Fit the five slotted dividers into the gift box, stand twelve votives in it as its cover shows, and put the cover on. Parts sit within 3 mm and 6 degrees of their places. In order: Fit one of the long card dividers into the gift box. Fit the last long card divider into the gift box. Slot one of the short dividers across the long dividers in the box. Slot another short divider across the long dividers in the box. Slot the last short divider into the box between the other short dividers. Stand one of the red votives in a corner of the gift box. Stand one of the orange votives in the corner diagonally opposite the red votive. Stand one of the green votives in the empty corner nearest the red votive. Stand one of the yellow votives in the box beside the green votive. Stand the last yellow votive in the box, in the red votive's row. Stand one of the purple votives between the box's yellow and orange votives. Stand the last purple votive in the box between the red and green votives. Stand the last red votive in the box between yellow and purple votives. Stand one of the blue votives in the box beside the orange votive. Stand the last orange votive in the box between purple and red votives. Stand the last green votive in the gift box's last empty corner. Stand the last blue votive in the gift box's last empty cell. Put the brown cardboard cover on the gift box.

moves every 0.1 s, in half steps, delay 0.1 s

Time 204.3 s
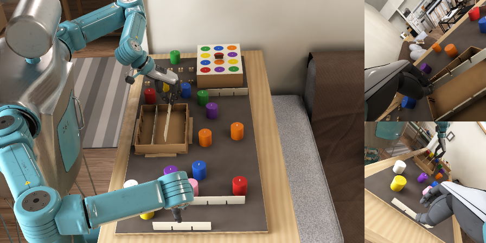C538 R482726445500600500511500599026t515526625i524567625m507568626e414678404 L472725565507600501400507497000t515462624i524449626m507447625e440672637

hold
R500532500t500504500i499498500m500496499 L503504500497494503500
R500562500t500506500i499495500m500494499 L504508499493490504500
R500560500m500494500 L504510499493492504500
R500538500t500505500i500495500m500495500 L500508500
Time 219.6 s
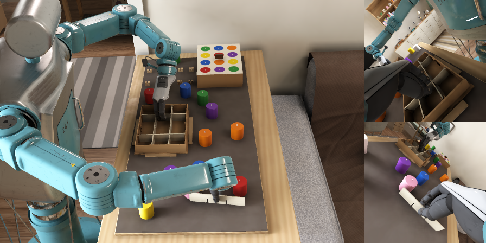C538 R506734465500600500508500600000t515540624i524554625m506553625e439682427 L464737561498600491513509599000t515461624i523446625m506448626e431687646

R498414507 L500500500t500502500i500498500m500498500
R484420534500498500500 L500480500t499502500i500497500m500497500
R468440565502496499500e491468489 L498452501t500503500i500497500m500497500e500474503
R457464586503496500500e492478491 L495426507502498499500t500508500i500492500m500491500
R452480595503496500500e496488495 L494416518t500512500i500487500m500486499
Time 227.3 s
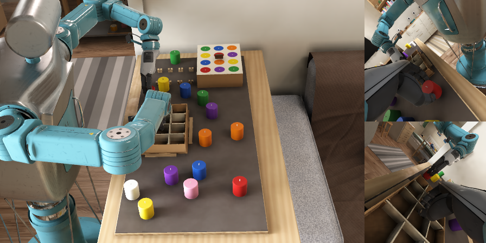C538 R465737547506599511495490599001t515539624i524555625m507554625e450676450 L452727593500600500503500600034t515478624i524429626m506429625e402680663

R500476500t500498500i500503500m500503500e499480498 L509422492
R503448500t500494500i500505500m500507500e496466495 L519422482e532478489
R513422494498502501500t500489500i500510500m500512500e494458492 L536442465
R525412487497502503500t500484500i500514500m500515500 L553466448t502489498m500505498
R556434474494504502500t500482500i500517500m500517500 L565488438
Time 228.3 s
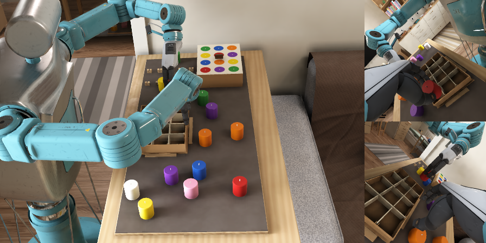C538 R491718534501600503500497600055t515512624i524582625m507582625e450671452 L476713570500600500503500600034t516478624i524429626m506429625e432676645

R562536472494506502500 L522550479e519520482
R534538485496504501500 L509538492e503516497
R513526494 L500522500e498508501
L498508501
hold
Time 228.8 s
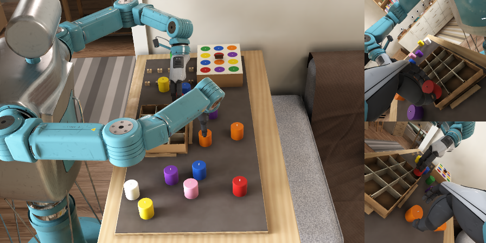C538 R500725530500600500503500600056t515511624i524582625m507582625e451676457 L479721567500600500503500600034t516478624i524429626m506429625e435679643

hold
hold
Lt500489498
R500512500t500507500i500494500m500494500 L500508500500500503500
R500532500t500513500i500489500m500489500 L502522499498500504500
R500540500t500512500i500488500m500488500 L502534499498500504500
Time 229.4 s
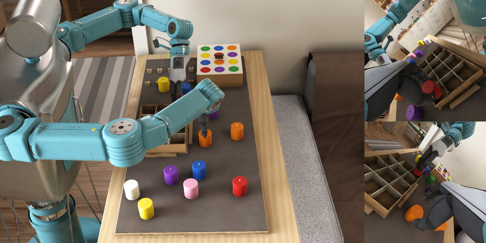C538 R500728530500600500503500600045t515517624i524577625m507577625e451677457 L479723567499600499503501600034t516478624i524429626m506429625e435680643

R500532500t500503500i500499500m500499500 L502538499500500503500
R500518500t500506499i500498500m499498499 L500534500
L500526500
Rt501507499i500496499m500496499 L501514502
Rt501508499i499496499m500495499
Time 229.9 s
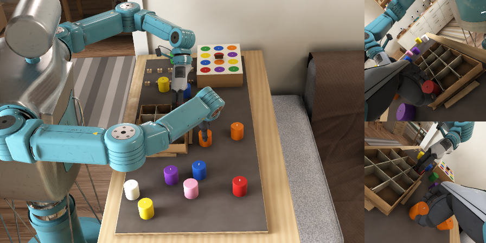C538 R500733530500600500503500600035t515523624i524572625m506573625e451680457 L479731567497600499503501600034t516478624i524429626m506429625e435684642

L500502500
Rt500506499
hold
R500492500 Lt500495499i500503499m500502499
R500476500 L500502500t500499500i500501500m500501500
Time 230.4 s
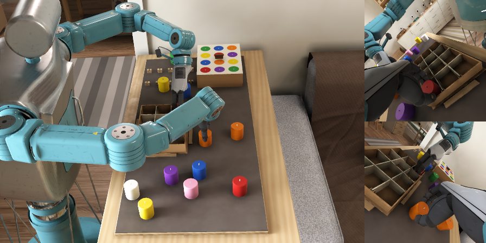C538 R500732530500600500503500600035t515522624i523572625m506572625e451680457 L479731567497600499503501600035t516479624i524429626m506429625e435684642

R500450500 Lt500501500i500499500m500499500
R500424500 Lt500501500i500498500m500498500
R484414500e494446489 L500488500t500502500i500497500m500497500
R460420499t500508498 L500468500t500503500i500497500m500497500
R432440497t500509498 L510448509t500508500i500492500m500492500
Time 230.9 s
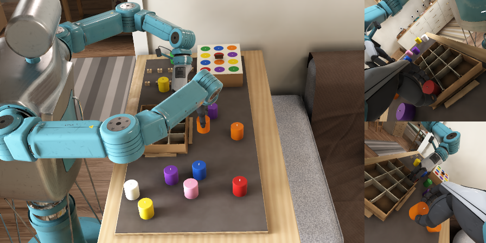C538 R496715530500600500503500600035t515522624i523572625m506572625e450669454 L479729567497600499503501600041t516481625i524425626m506426625e435683642

R410468495t500510498i500496499m500495499 L529440525502500499500t499508500i500492500m500492500
R398488494e473474436 L549450543500500497500e508476494
R396496493e475476442 L562472555e509484490
R394500495e475478451 L570496562502500499500e513496484
R395506496e474480456 L568514560502500499500
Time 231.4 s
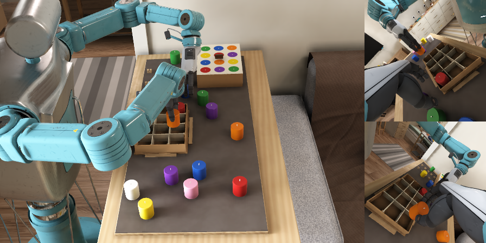C538 R470710528500600500503500600034t515523624i524572625m506572625e444662439 L492719578499600499503501600056t515489625i524417626m506418625e437679640

R402518495e479484468 L554526546
R411534496e485496476 L530536527500500497500
R434544495e492504484 L513530513
R465548498e501514494 L504516505502500499500
R492538499e503512497
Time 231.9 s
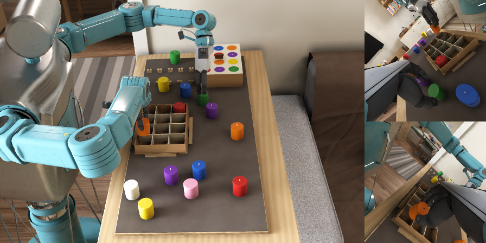C538 R451719527500600500503500600034t515523624i524572625m506572625e440661433 L500725585500600499503501600056t515489625i524417626m506418625e439681637

R500520500t501506499i499497500m500496499
L499500498
hold
hold
R501514502502500499500 L500520500t500493500i500505500m500505500
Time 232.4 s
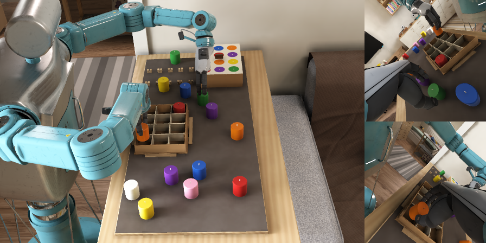C538 R451721527500600500503500600035t515523624i523572625m506572625e441662433 L500726585500600500503500600056t515489625i524417626m506418625e439681637

R501530502 L500540500t500487500i500511500m500511500
R498538501 L500540500t500487500i500512500m500512500
R498536501 L500526500t500498500i500502500m500501500
R499528498 L500512500t500495499i499502499m500501499
R500520500 Lt500491498i499503499m500503499
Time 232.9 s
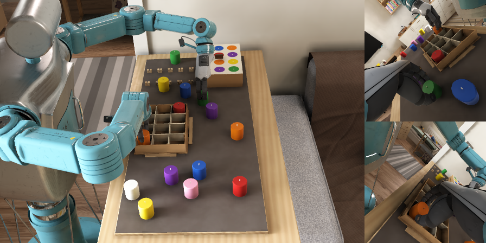C538 R451730527500600501503499600035t515523624i523572625m506572625e442666433 L500733585500600500503500600038t515479625i524426626m506426625e439685637

R500510500 Lt501489498i499506499m500506499
hold
R500500500 Li500506499
Rt499506499 Lm500505499
hold
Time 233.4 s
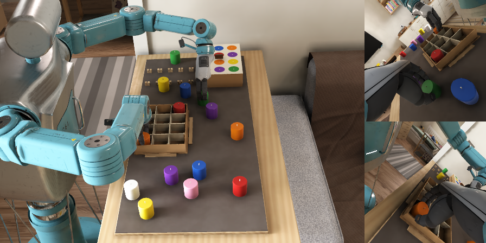C538 R451731527500600501503499600035t515522624i523572625m506572625e442667434 L500733585500600500503500600034t515477624i524428625m506428625e439685637

Li499505499
R500500500t500503500i500499500m500498500 L500492500
R500502500t501500500i500501500m500499500 L500480500
Rt501499500m500501500 L500464500
Rt501499500i500502500m500502500 L500448500
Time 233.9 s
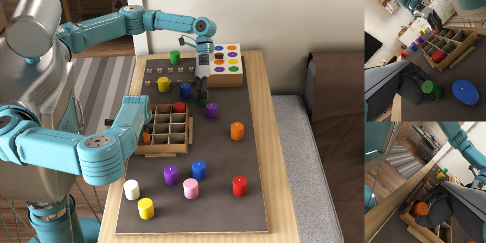C538 R451731528500600501503499600037t515521624i524573625m506573625e442667434 L500729585500600500503500600034t515477624i524428625m506428625e439683637

R500486500t500498500i500502500m500503500 L497434500
R500462497t500497500i500503500m500503500 L492424496e497462503
R502446477500506500500t500491500i500508500m500508500 L474430491
R505446444500516500500 L448450481
R506458414500520500500e438482422 L431472474
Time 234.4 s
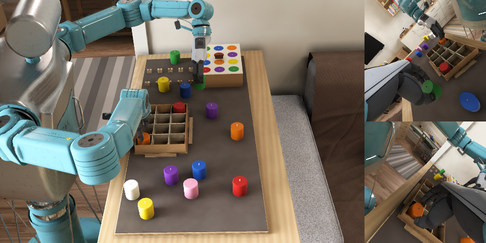C538 R452722522500600501508499600052t515514624i524580626m506581626e438663428 L494713583500600500503500600034t515477624i524428625m506428625e437676640

R506474398500522500500e427496418 L423484470
R507488396500522500500e421508420 L420492473
R508494394498522501500 L420498473
R510496393498522501500 L420500473
R508500391498520501500 L419502471e471496524
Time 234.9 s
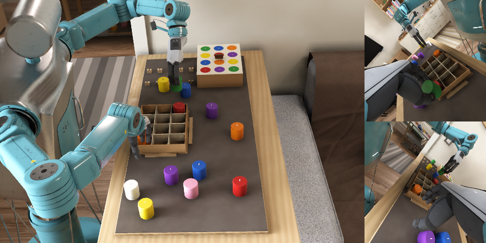C538 R454718495501600501528499596056t515512624i524582625m506583626e416666407 L473710576501600500503500600034t515477624i524428625m506428625e428676649

R508502391498520501500 L420506470e474492519
R510504393497522500500 L422510472
R509508396497522500500 L430522475
R508518397498522501500 L445540481498500501500
R508526415498518501500 L466546487
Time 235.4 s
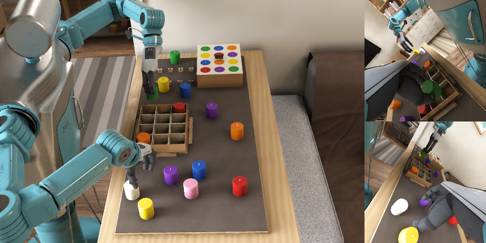C538 R456720466500600501546499589056t515512624i524582625m506583626e393674396 L454715569500600500503500600034t515477624i524428625m506428625e422676653

R505534446498514501500 L485540494
R504530473498510501500 L497528500
R502516490
L500502500
hold
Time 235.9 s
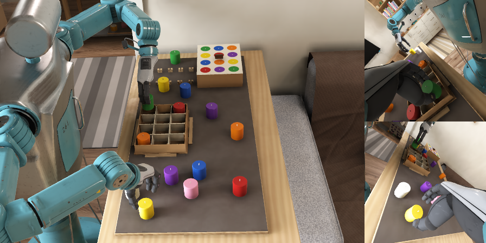C538 R457726459500600500553500585056t515512624i524582625m506583626e388677395 L452722568500600499503501600034t515477624i524428625m506428625e421679654

L500500500
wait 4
R501520502t500507500i500494500m500494500 L500514500499500498500
R501540502t500513500i500489500m500489500 L500530500499500496500
R500538500i500488500m500488500 L498538501
R499524498t500503500i500499500m500499500 L497536500
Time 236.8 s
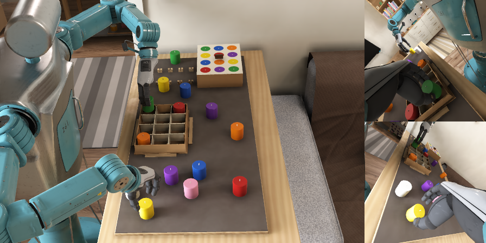C538 R457731459499600500553500585040t515520624i524574626m506575626e389678395 L452726568502600499503501600034t515477624i524428625m506428625e420681655

R498512501t501506499i500498499m500498499 L499528498
Rt501507498 L500520500
R500502500t501508498i500496499m500495498 L500510500
Rt500509499i500496500m500495499 L500504500
Rt500509499i499495500
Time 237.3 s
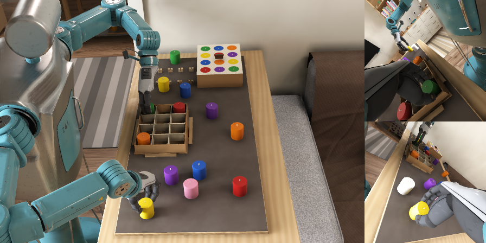C538 R457733459500600500553500585035t515523624i524572625m506573625e389678395 L452731568502600499503501600034t515477624i524428625m506428625e420683655

Lt500490498i500504499
R500498500i499495499m500495499 L500500500t500493499i500503500m500504499
R500482500t500510498 L500502500t500498500i500501500m500501500
R500458500 Lt500501500i500499500m500499500
R500428503 Lt500501500
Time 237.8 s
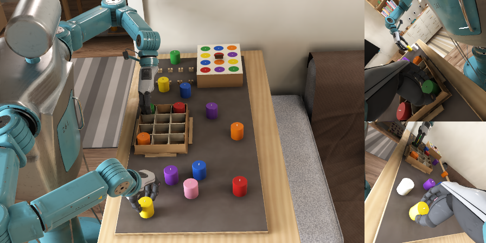C538 R457729459500600500553500585034t515523624i524572625m506573625e389678395 L452732568502600499503501600036t515479625i524427625m506427625e420683654

R501410510500502500500 L500496500t500502500i500498500m500498500
R499420543500508500500 L501476502t500502500i500497500m500497500
R497442581500514500500e547464513 L502452506t500506500i500494500m500494500e498476501
R495466603500516500500e566456520 L510442534t500509500i500492500m500493500
R494482612500516500500e578454528 L517444564501500502500
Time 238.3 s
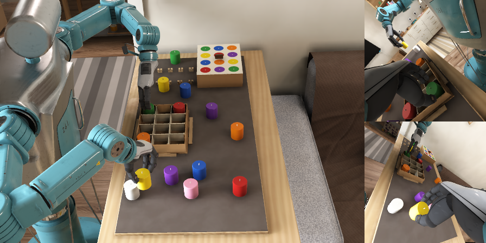C538 R456711473500600500560500580034t515523624i524572625m506573625e398670398 L453724570502600499503501600049t515484625i524421625m506421625e419679656

R492494616500518500500e587448539 L523462587m500497500
R494496614502518499500 L527480598
R494496614503518500500 L529494603
R494498614503518500500 L529502603501500502500
R494500614502518499500 L528512599
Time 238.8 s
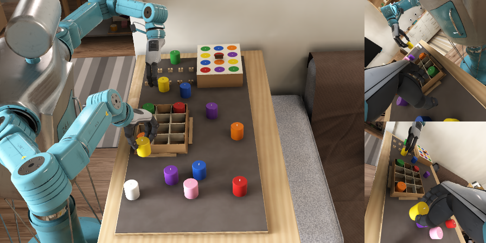C538 R454710503500600500571500570034t515523624i524572625m506573625e423657415 L460718596501600499503501600056t515489625i524418625m506418625e406679661

R495500616502518499500e586452613 L526522590501500502500
R494502614501518502500e574456623 L517532564
R494502614501518502500e562466631 L508538535
R494506614502518499500e552478634 L505526512
R493510613502516499500e539488634
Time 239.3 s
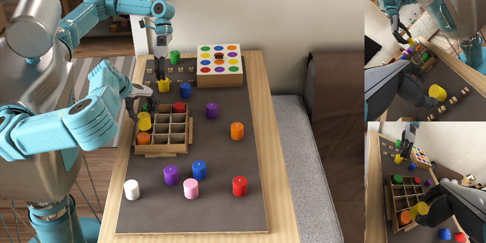C538 R453711534500600500582500557034t515523624i524572625m506573625e442647448 L464725610500600499503501600056t515489625i524418625m506418625e403680663

R493522610502516499500e528498633 L500500500
R494534599500516500500
R496544564500512500500
R499546527
R501530504
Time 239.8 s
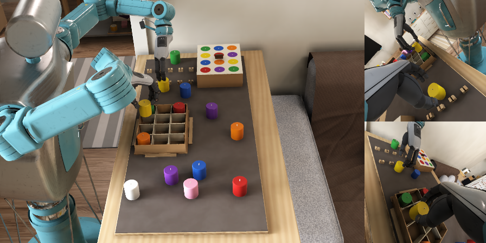C538 R451720554500600500588500548034t515523624i524572625m506573625e447650474 L464726610500600500503500600056t515489625i524418625m506418625e403680663

hold
R499502498502500499500
R499500498
hold
R500502500t502510498 L500504500t500496500i500503500m500503500
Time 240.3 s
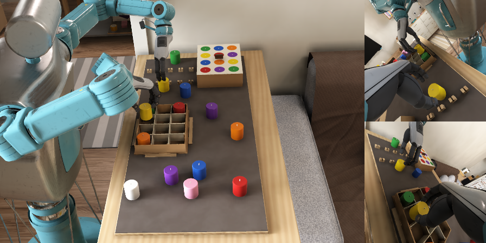C538 R451721554501600500588499548034t515523624i524572625m506573625e447651474 L464725610500600500503500600056t515489625i524418625m506418625e403680663

R501514502501500502500 L500522500t500491500i500509500m500508500
R501528502 L500538500t500487500i500512500m500512500
R501536502 L500536500t500498500i500501500m500501500
R500536500e505516509 L500524500t500494499i499502499m500503499
R498530501 L500514500t500497500i500501500m500501500
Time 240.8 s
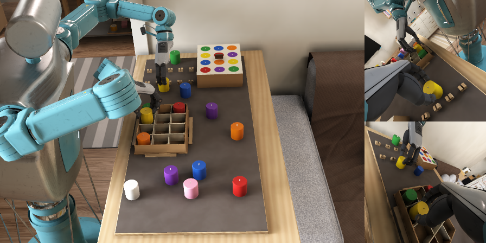C538 R452728554500600501588500548034t516523624i524572625m506573625e449655475 L464732610500600500503500600040t515480625i524425625m506425625e403682663

R500520500 Lt500496500i499500500m500501500
R500510500 Lt500499500i500500501
Lt501495499i500502500m500502499
Lt501491498i500505499m500505499
hold
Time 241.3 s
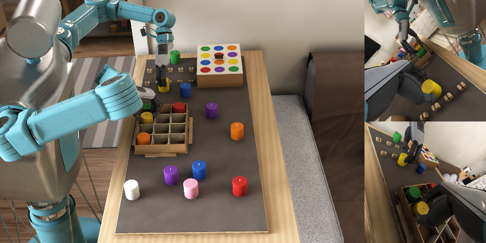C538 R452731555500600501588499548034t516523624i524572625m506573625e449656476 L464733610500600500503500600036t515477624i524426626m506427625e403682663

Rt500507498i500497499m500497499 L500496500t501490498i499506499m500506499
R500500500t500502500i500499500m500499500 L500482500
R500502500t500499500i500501500m500501500 L500464500t500490498
Rt500499500i500501500m500501500 L500440500
R500498500t500499500i500502500m500502500 L501422494501500502500e510478497
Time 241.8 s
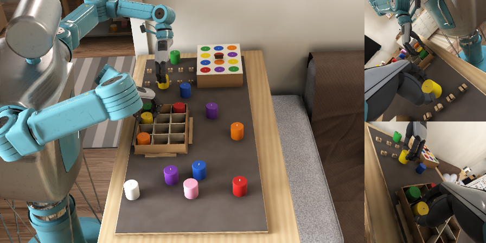C538 R452731555500600501588499548037t515521624i524573625m506574625e449657476 L464726610500600500503500600035t515477624i524427625m507427625e403681663

R502476499t500498500i500503500m500503500 L505420472
R502452493t500494500i500506500m500505500 L511432444
R512442464t500491500i500508500m500507500 L517456421
R522448432i500506500e484466422 L520476405
R529464410e482478398 L519490398
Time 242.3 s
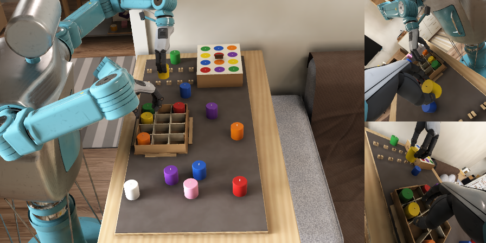C538 R454721548500600501588499548053t515513624i524581625m506581625e447650466 L467711595499600500503500600035t515477624i524427625m507427625e414677658

R532482401e479494393 L519494398499500498500
R533492399e473502392 L521498400
R535496398 L522500398
R534498397 L521502400e563488445
R532502398 L519504398e559490443
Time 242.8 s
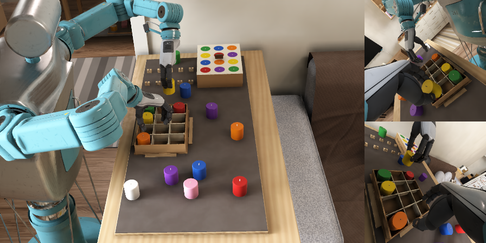C538 R463718521500600501588499548055t515512624i524582625m506582625e439651437 L472711568500600500503500600035t515477624i524427625m507427625e432674646

R533502399497500500500 L521504400e558492436
R533504399 L519510401e556500430
R533512402 L520526408e547504435
R531522409 L517540421e536510444
R523532434 L510546453
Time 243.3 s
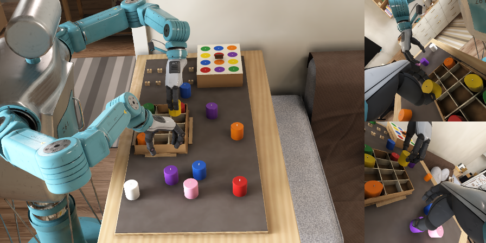C538 R472721495500600500588500548055t515512624i524582625m506582625e425658415 L478716543500600500503500600035t515477624i524427625m507427625e446674628

R513534463 L503542482
R504524486 L500526500
hold
L500500500
hold
R500502500t500505500i500497500m500497500 L500504500
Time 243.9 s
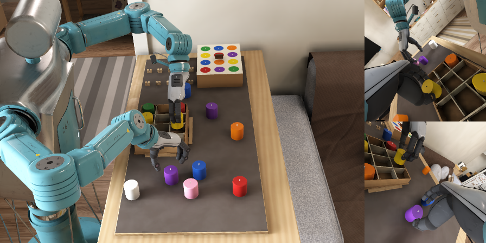C538 R473726490500600500588500548055t515512624i524582625m506582625e423662412 L478722541500600500503500600035t515477624i524427625m507427625e447677627

R500520500t500510500i500492500m500491500 L498516501499500498500
R500538500t500512500i500488500m500488500 L498528501497500497500
R500538500t500502500i500499500m500499500 L500536500
R501524502t500506499i500498500m500498499 L500536500
R500512500t500498500i500496500m500499500 L499530498
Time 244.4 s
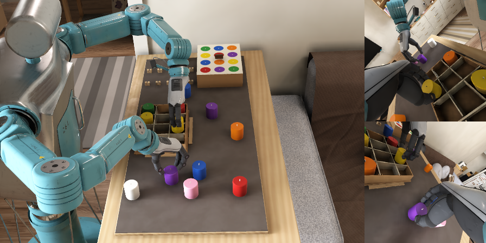C538 R473732490500600500588500548039t515521624i524575625m506575626e424665413 L478728541501600499503501600035t515477624i524427625m507427625e446681627

R500504500t500502500i500497500m500497500 L500520500
Rt500506499i499497499m500496499 L500510500
Rt501511498i499497499m500495498
Ri499496499
Ri500495499m500494499
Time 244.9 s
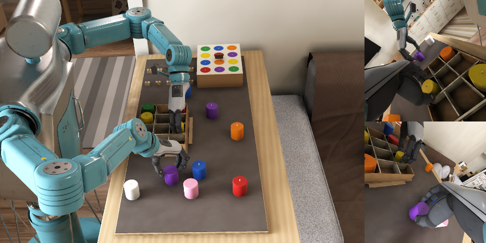C538 R473733490500600500588500548035t515523624i524572625m506573625e424666413 L478731541501600499503501600035t515477624i524427625m507427625e446683627

R500496500 Lt500493499i500504500m500504499
R500480500e497482503 L500500500t500498500i500501500m500502500
R500458500 L500502500t500501500i500499500m500499500
R500430500 Lt500501500
R498412507 L500498500t500501500i500498500m500498500
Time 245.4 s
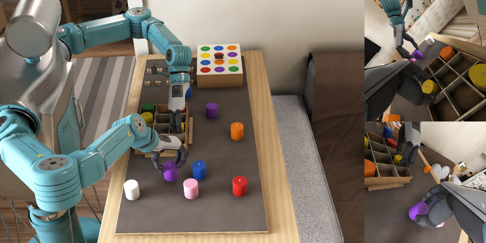C538 R473725490500600500588500548035t516522624i524572625m506572625e422661412 L478732541501600499503501600038t515479625i524426626m507426625e446683627

R485416536 L500478500t500502500i500497500m500497500
R471436568e526448544 L503456503t500506500i500494500m500494500e500474503
R463462590e542448564 L518444519t500509500i500493500m500493500e498468504
R458482600e550454578 L539444535
R456494604 L559460549501500502500
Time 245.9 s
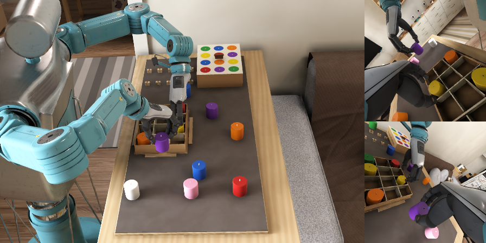C538 R466710507500600500588500548035t516522624i524572625m506572625e429648425 L482721544502600499503501600053t515487625i524418626m507419625e446677628

R456500604 L570478559
R456504604 L574494564
R457508601e538476609 L574502564
R460522596e534488610 L571512560501500502500
R464536585e530504602 L563522554
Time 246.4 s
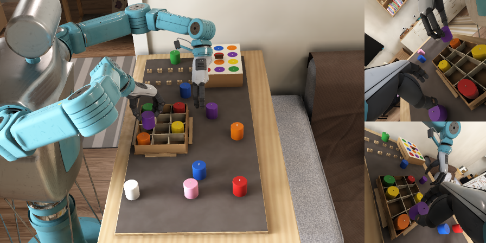C538 R454712534500600500588500548035t516522624i524572625m506572625e441642452 L501719561500600499503501600055t515488625i524418626m507418625e447678625

R477548553e525518570 L544534537
R491548520 L523536518
R498530504 L507522505
L501508502
R500500500
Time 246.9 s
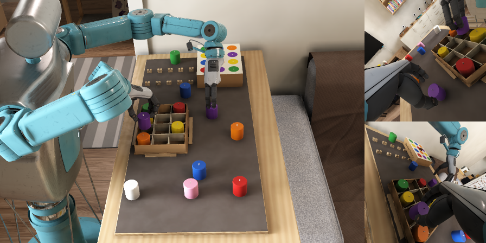C538 R451721541500600500588500548035t516522624i524572625m506572625e445646463 L507726566500600499503501600055t515488625i524418626m507418625e449681622

hold
hold
hold
R500514500499500498500 L500520500t500493500i500505500m500506500
R500530500495500497500 L500540500t500487500i500511500m500511500
R500540500 L500540500i500512500m500512500
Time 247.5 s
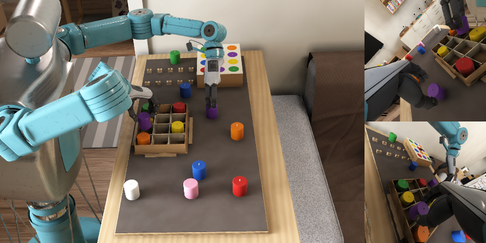C538 R451723541501600499588499548035t516522624i524572625m506572625e446648464 L507728566500600500503500600049t515485625i524420626m507421626e448684623

R501538502 L500526500t500497499i500502499m500501499
R500528500 L500512500t501495499i500501499m500502499
R500520500 Lt501490498i499503499m500504498
R500510500
Li499505499m500505499
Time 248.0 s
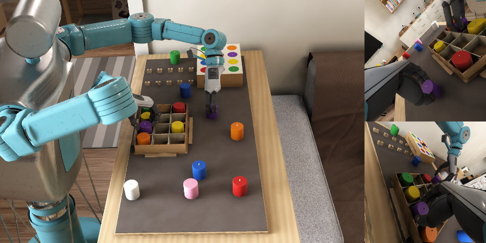C538 R451731541502600498588500548035t516522624i524572625m506572625e448652466 L507733566500600499503501600035t515477624i524427625m507427625e448685622

hold
hold
R500502500t500505499i500498500m500497499 L500490500t500491498i500504500
R500504500t501500500i500499500m500499500 L500480500
Rt500499500i500501500m500501500 L502466499e502476499
R500496500t500499500i500502500m500502500 L500458500
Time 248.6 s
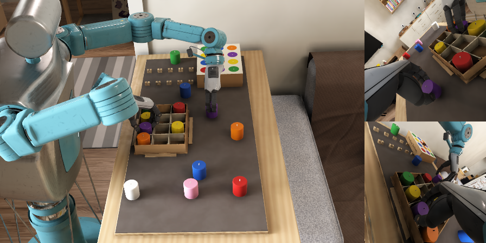C538 R451732541502600498588500548036t516521624i524572625m506573625e448653466 L507730566500600500503500600034t515477624i524428625m507427625e448683622

R502474499t500498500i500503500m500503500e491476492 L500446500
R508450494500498500500t500497500i500503500m500503500e484464477 L497438500
R531444472500492500500t500492500i500508500m500508500e480470439 L487434500
R556452445501488502500t500492500e474480407 L472440500
R573468429501484502500 L454458502
